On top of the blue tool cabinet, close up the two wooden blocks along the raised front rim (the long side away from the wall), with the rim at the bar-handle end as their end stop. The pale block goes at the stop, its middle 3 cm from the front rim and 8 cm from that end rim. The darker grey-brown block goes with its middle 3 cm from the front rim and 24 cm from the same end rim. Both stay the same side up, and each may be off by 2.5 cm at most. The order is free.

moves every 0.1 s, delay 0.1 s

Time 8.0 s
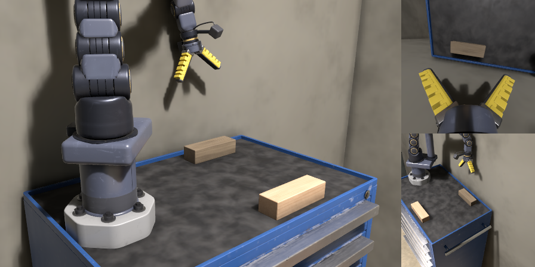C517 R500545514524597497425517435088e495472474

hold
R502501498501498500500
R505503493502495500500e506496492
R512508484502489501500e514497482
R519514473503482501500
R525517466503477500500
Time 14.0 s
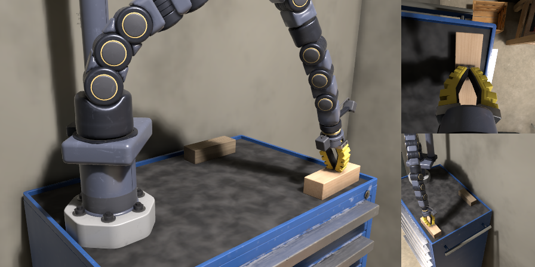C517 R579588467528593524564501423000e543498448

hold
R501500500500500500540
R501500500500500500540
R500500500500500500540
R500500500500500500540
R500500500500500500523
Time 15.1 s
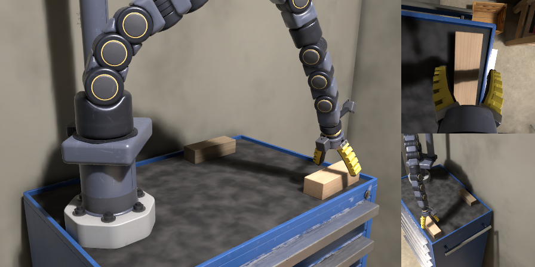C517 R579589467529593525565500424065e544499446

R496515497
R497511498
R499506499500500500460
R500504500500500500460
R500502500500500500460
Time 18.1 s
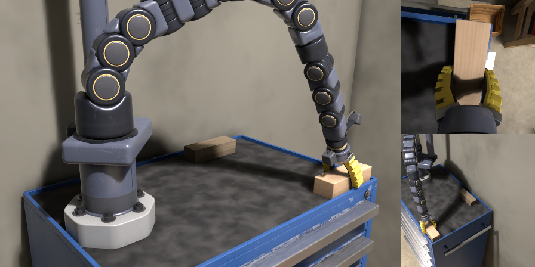C517 R583595466531592525564500423048e547506445

hold
hold
hold
hold
hold
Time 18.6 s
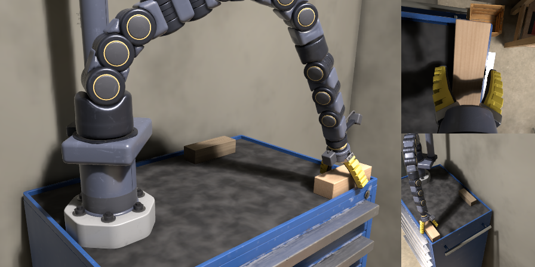C517 R583595466531592525564500423065e547506445

hold
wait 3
Re500499503
R500500501
hold
Re499500503
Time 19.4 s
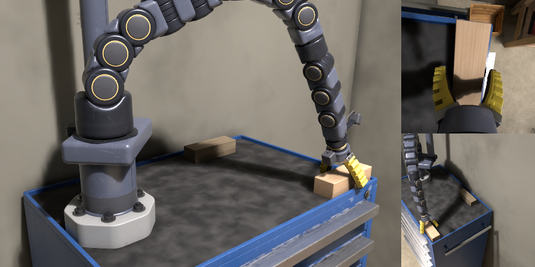C517 R583595466531592525564500423065e547505445

Re498500505
Re498500506
Re497500508
Re495501509
Re494501510
R499500500e492502512
Re490503513
Re488504513
Re486505514
Re484506514
R498497500e481505514
R497492499e479500515
R494480499e473490518
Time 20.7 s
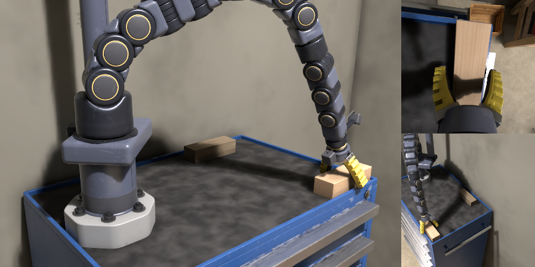C517 R583594467531592526564500423065e547505445

R483472487e467477523
R464475475e480459501
R443483476491505504500e467456529
R436479498e428472576
R428484504494504500500e411481590
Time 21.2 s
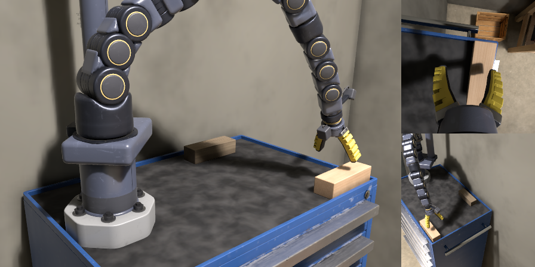C517 R581582474529591531567504426065e542497444

R418496503e394495594
R415505501e383508592
R417511500491510492500e377518586
R427512501e378524576
R437509506493511486500e385524563
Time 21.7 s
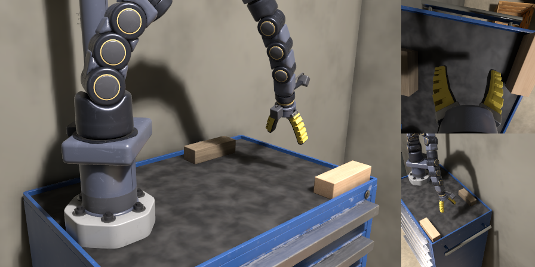C517 R551577491515594531570512429065e524487468

R446504516e400519548
R451500527498505491500e424509533
R453503532e455500521
R455506532e469497517
R456507530499500502500e473498516
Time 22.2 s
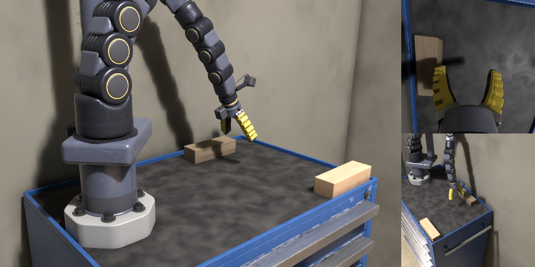C517 R526579501529593524564499423065e484492489

R460507527e478498514
R467506522
R476505516
R485504510
R492502506
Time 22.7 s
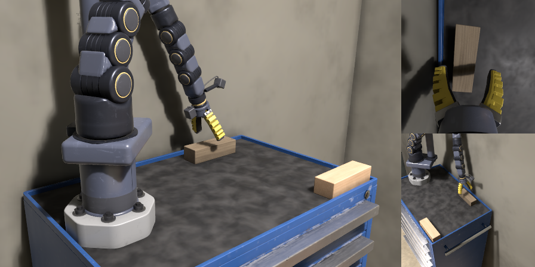C517 R506583514528593523564500423065e472492496

R496501503
hold
R500500500
hold
R501502500
R504506501
